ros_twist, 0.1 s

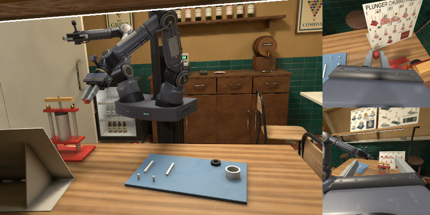R 272 -355 559, 70 71 -7, 71 -71 -3, 110. L 580 71 293, 75 6 -66, 8 -100 0, 21. Base. Camera 1225 879 491, -80 -55 -25, -55 83 -5

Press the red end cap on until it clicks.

right_twist: {linear: {x: 0.000, y: 0.000, z: 0.000}, angular: {x: 0.00, y: 0.00, z: 0.00}}
right_gripper: {position: 0.110}
left_twist: {linear: {x: 0.020, y: -0.233, z: 0.085}, angular: {x: -0.01, y: -0.04, z: -0.14}}
left_gripper: {position: 0.000}
cmd_vel: {linear: {x: 0.000, y: 0.000}, angular: {z: 0.00}}
